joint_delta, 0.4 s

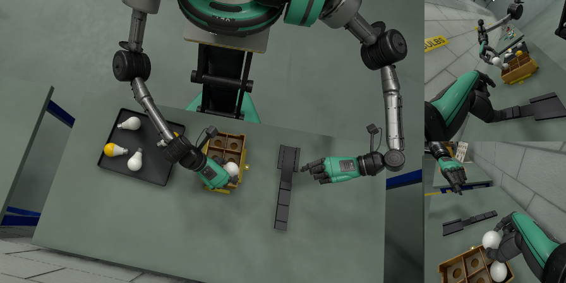R joints 44 13 -48 81 67 -65 5, 467 99 1037, -35 35 -87, 70 72 0, 27, tips 15 17 124, 15 74 125, 6 45 63, -10 43 56, -22 42 51. L joints 8 61 -6 81 121 -80 -88, 413 363 1033, 11 -36 -93, -23 90 -38, 43, tips 15 -7 124, 15 -86 126, 7 -44 74, -10 -40 66, -21 -39 59. Torso joints 418. Base. Camera 651 85 1941, -28 -6 -96, -20 98 -1

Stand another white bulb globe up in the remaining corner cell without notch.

R477498482457512552449485t501513498i501488498m500500500r500500500l501500500 L500501501501500500501500t500500500i499500500m500500500r500500500l500500500 B500500500
